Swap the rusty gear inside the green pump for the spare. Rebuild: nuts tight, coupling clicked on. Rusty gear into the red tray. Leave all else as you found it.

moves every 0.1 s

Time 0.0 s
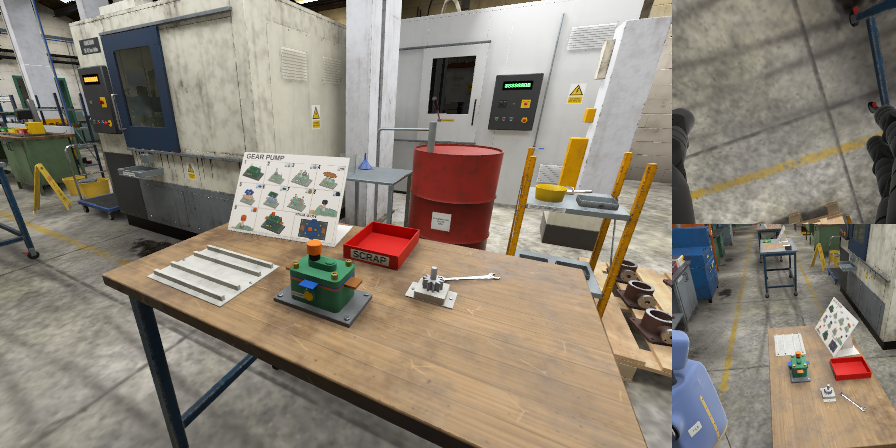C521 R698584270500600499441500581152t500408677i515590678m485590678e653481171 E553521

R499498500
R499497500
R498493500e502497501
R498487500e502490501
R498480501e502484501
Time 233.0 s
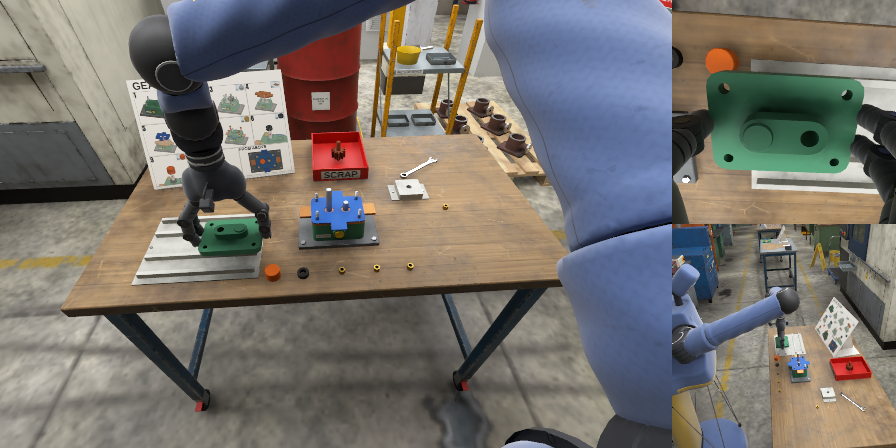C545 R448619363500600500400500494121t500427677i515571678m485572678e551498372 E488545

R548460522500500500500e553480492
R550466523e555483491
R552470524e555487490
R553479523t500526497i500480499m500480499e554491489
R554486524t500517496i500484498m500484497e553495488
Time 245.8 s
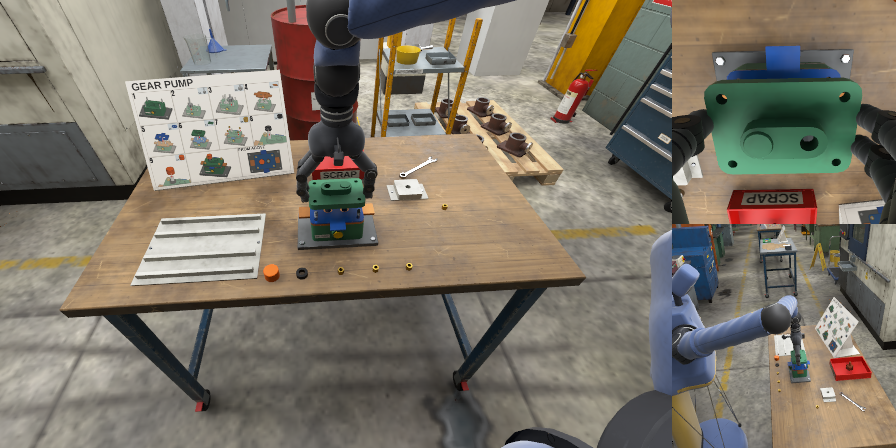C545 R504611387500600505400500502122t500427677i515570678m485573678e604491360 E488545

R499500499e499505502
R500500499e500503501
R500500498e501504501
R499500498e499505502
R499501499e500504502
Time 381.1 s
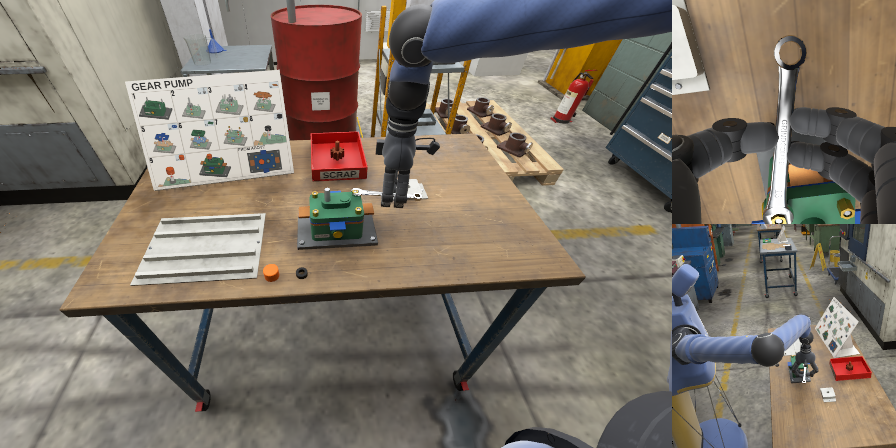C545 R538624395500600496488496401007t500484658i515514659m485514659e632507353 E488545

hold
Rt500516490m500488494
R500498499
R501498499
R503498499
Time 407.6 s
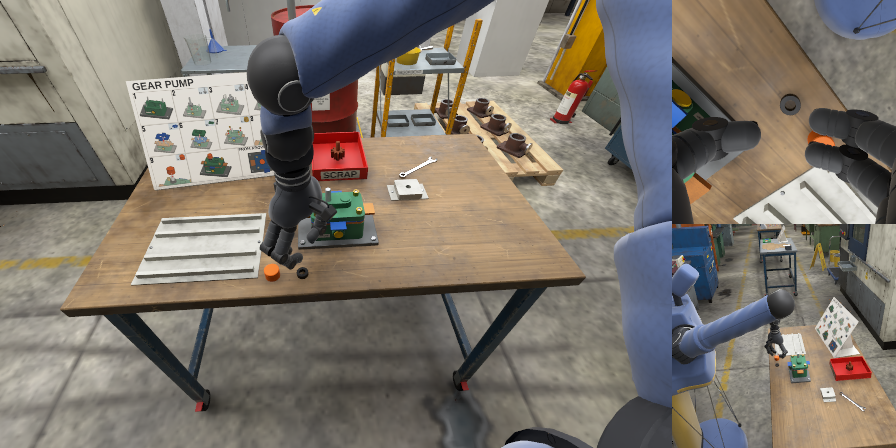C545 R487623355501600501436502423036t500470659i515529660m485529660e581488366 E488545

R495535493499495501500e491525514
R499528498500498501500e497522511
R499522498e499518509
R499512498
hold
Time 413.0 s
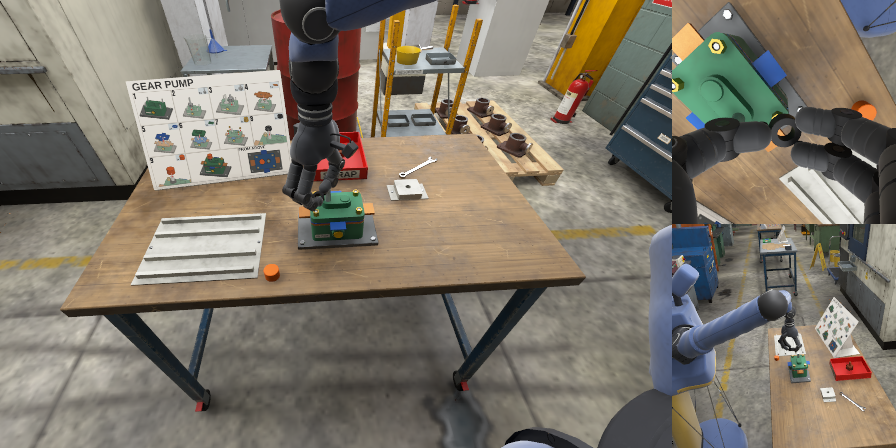C545 R495606379499600499440499420016t500479659i515518661m485517660e596481358 E488545

R513494533e505500498
R508506519
R504514507
R501511501
hold
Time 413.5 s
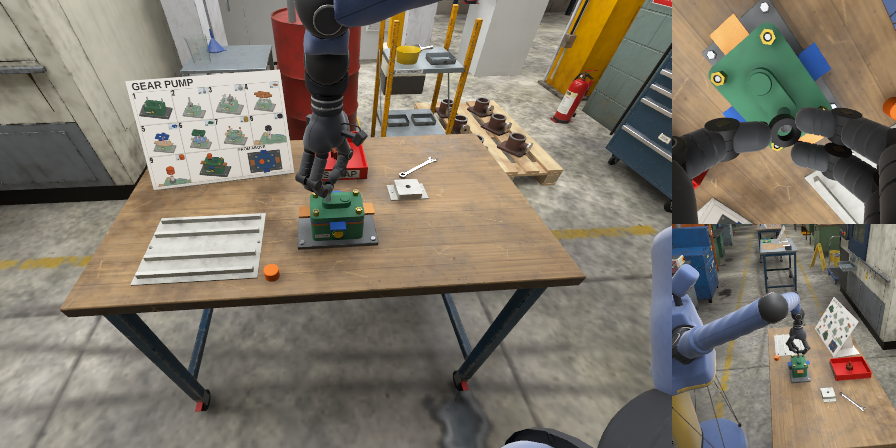C545 R500608388499600499440499420016t500479659i515518661m485517660e598483358 E488545

hold
R499499498
hold
R498500500
hold
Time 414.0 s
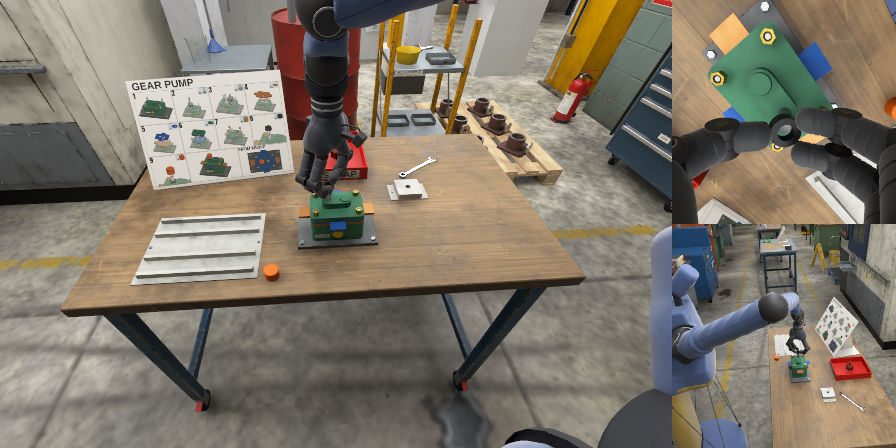C545 R499609388499600500440499420016t500479659i515518661m485517660e597483359 E488545

R498501499
R499502498
R499504498
R499504499
R499505499
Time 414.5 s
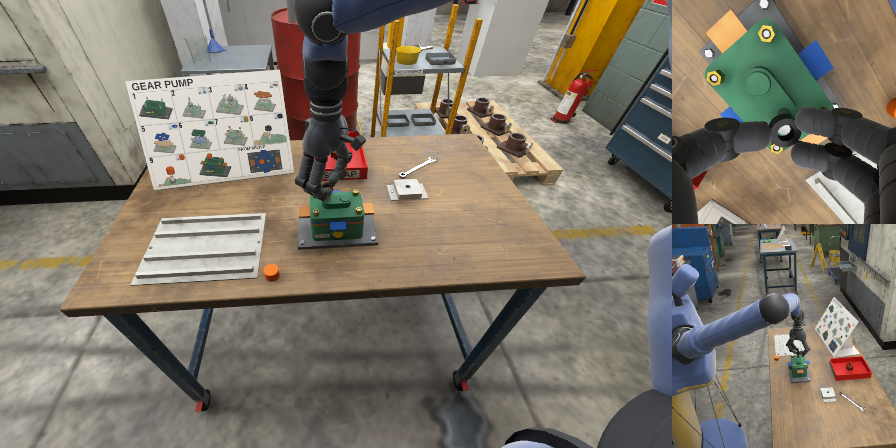C545 R499611388499600500440500420016t500479659i515518661m485517660e597484359 E488545

R499505499
R499505499
R499505499
R499498499
hold
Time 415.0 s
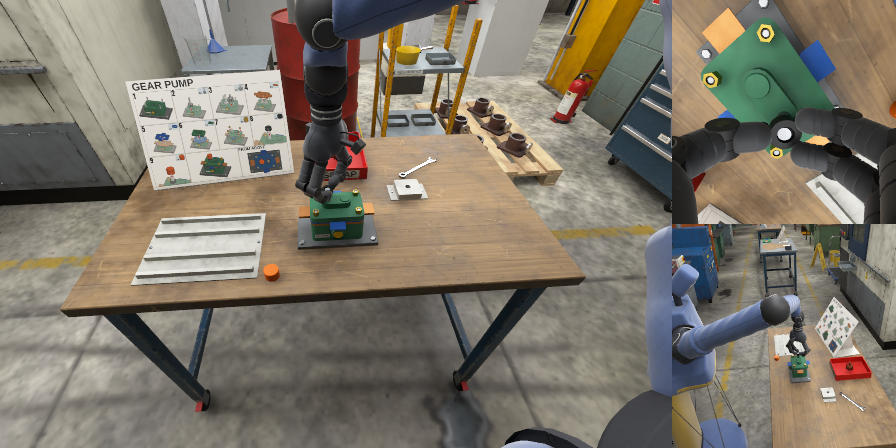C545 R499612389499600500440499420016t500479658i515518660m485517659e597486360 E488545

hold
hold
hold
hold
R499499499
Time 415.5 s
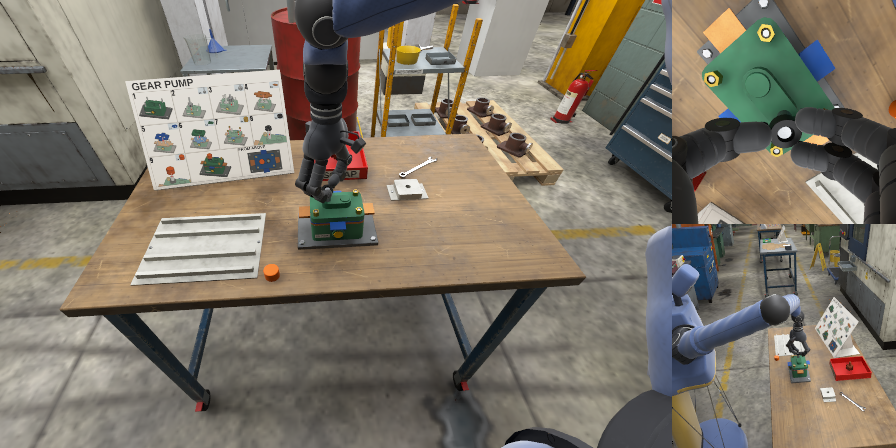C545 R499612388499600500440499420016t500479658i515518660m485517660e597485360 E488545

R499501499
R499503499
R499504499
R499506499
R499507499
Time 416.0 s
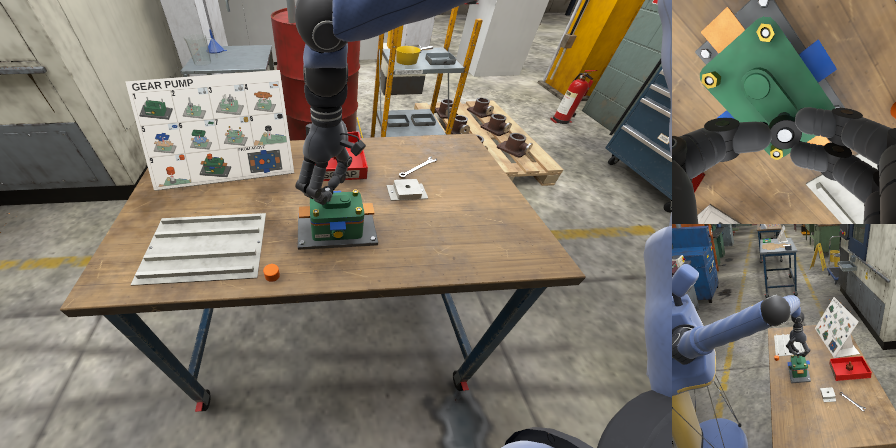C545 R499614389499600500440499420016t500478659i515518660m485516659e597486361 E488545

R499506499
R499505499
R499504499
R499504499
R499504499
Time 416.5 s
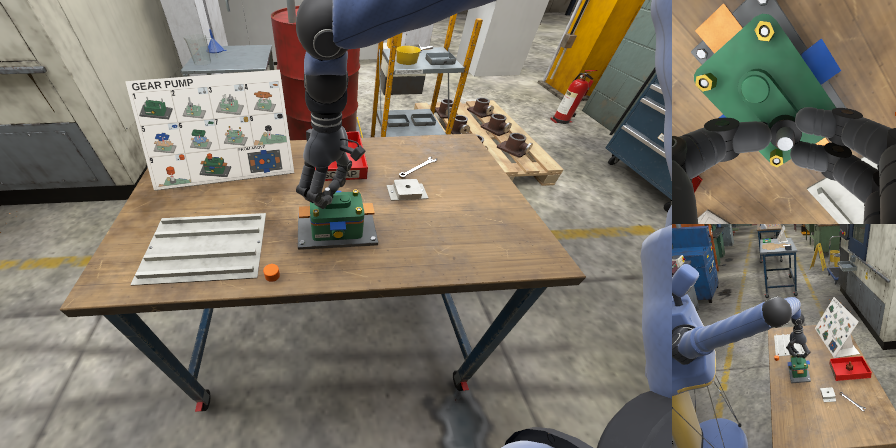C545 R499616389499600500440499420016t500478659i515518660m485517659e596488362 E488545

R499505499
R499504499
hold
hold
Rt500502500
R499498499t500501500i500499500m500499500
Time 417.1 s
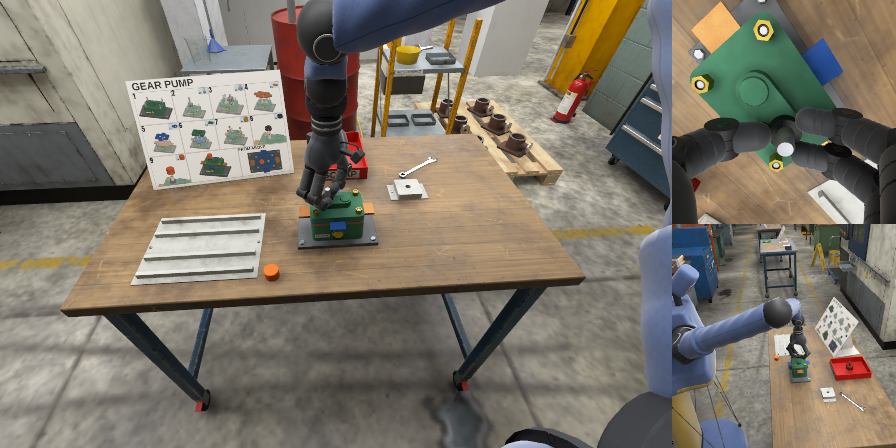C545 R499618389499600500440499420017t500478659i515518660m485517659e596489362 E488545

Rt500499500i500501500m500501500
Rt500498500i500502500m500502500
Rt500497500i500504500m500504500
Rt500496500i500505500m500505500
Rt500493499i500509499m500510500
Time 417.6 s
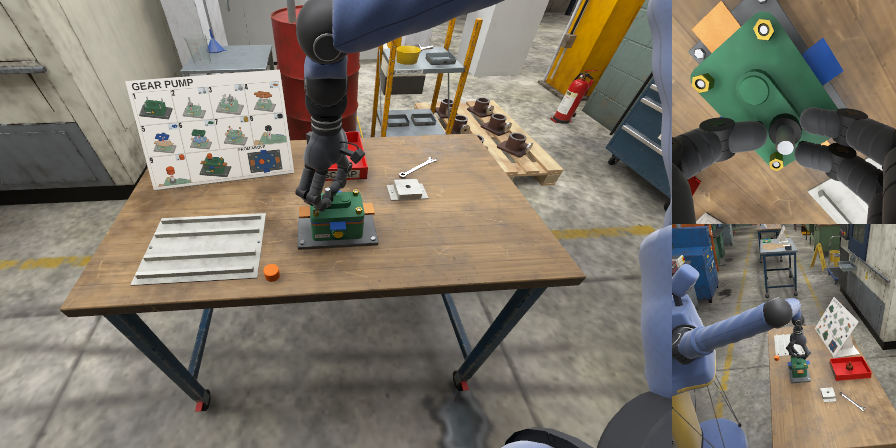C545 R499618389499600500440499420023t500475659i515522660m485520660e596489362 E488545

R499493498t500495499m500508500
R499484498t500491501i500510500m500511501
R497472495t500494501e500485492
R492462490t500496500e498479489
R481463478499500500500e491480491
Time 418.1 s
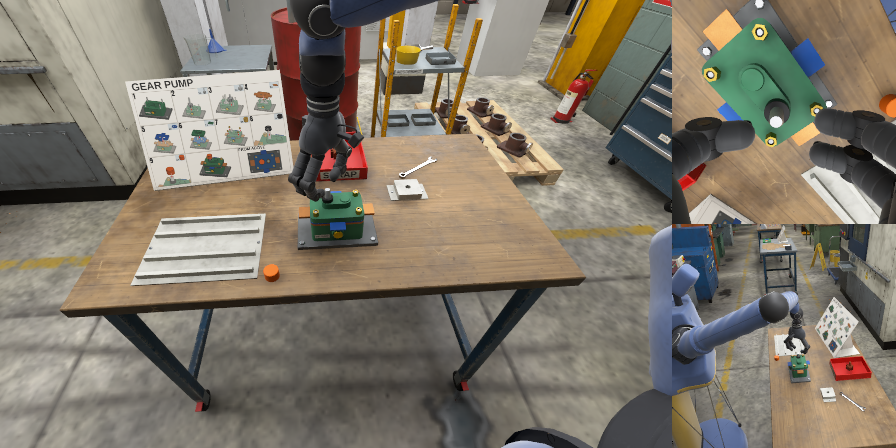C545 R497606386499600500440499420045t500465659i515533660m485533660e596483358 E488545

R468477463m500501500e481488498
R459494453498500500500e471495505
R456508451e466503511
R459520453498500501500e465510514
R463530456
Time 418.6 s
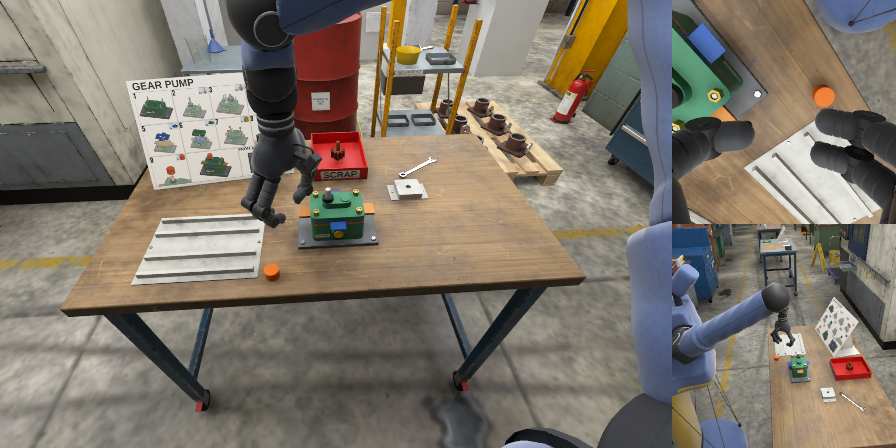C545 R477607364499600498440498420046t500465659i515534660m485533660e581480361 E488545

R469537463
R477543471499500501500
R484544481e478530518
R491540489499500501500e485528515
R495533493e491525512
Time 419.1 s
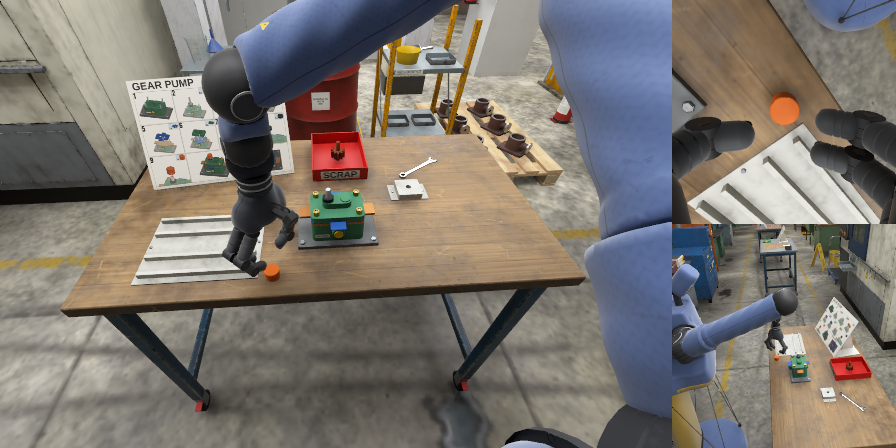C545 R468629353498600497440496420046t500465659i515534660m485533660e566492370 E488545

R498526496e496521509
R500517498e499514506
R500508499
hold
hold
hold
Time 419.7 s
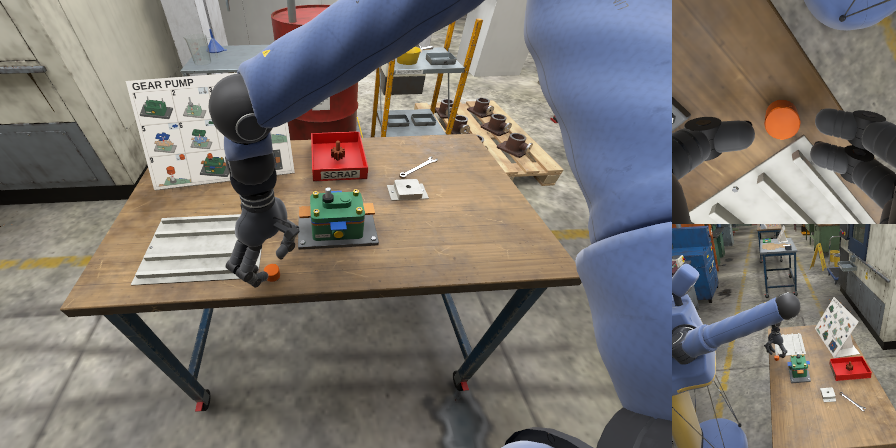C545 R468635352498600497440496420046t500465659i515534660m485533660e564498372 E488545

R499503499
R499509500500500501500
R499513500
R499513499
R499512498
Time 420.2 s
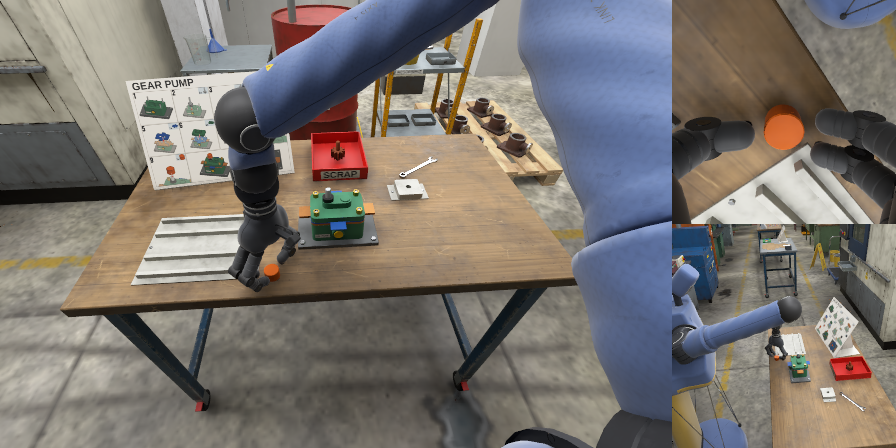C545 R468640353497600496440495420046t500465659i515534660m485533660e563502374 E488545

R499509499
R499506499
R500504499
hold
hold
hold
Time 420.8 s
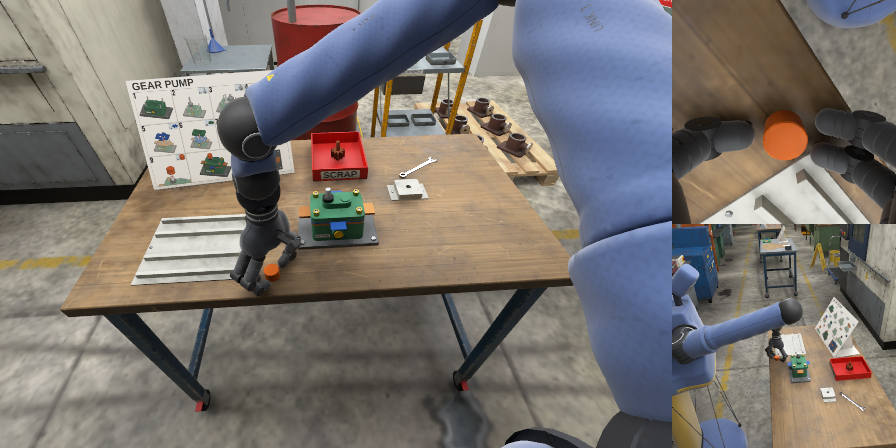C545 R468644353497600496440495420046t500465659i515534660m485533660e563505375 E488545

Rt500503500i500495500m500495500
R499499499499500499500
Rt500504500i500495500m500495500
R500499499t500505500i500495500m500500499
Rt500505500i500495500m500500499
Ri500495500
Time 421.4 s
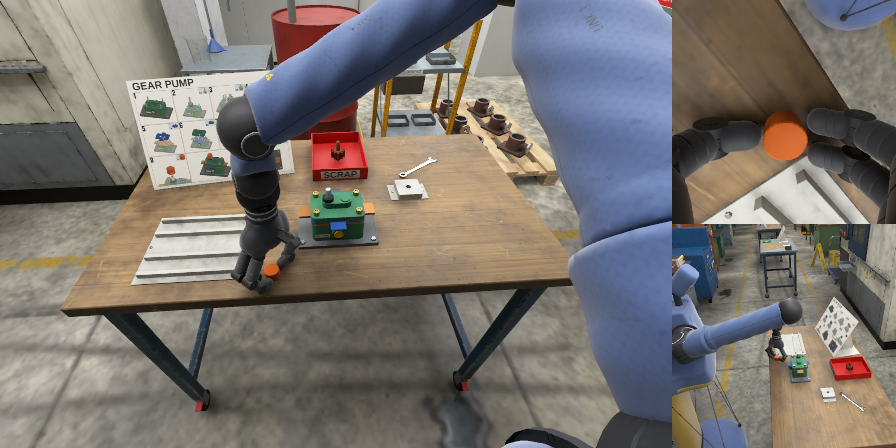C545 R468644353497600495440495420035t500471659i515526660m485531660e563505375 E488545

Rt500503500i500495500
Ri500495500
Rt500503500i500495500
Rt500501498i500498499m500497499
Rt500506496i500494497m500493498
